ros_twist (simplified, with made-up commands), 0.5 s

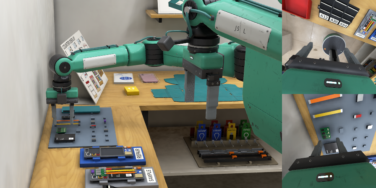R 668 -516 58, 0 1 -100, -99 16 1, 49. L 449 202 333, 0 0 -100, 0 -100 0, 110. Camera 845 1102 649, -27 -92 -29, -96 28 1

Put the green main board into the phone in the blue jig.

right_twist: {linear: {x: 0.009, y: -0.039, z: -0.060}, angular: {x: 0.00, y: 0.00, z: 0.00}}
right_gripper: {position: 0.049}
left_twist: {linear: {x: 0.000, y: -0.001, z: 0.000}, angular: {x: 0.00, y: 0.00, z: 0.00}}
left_gripper: {position: 0.110}
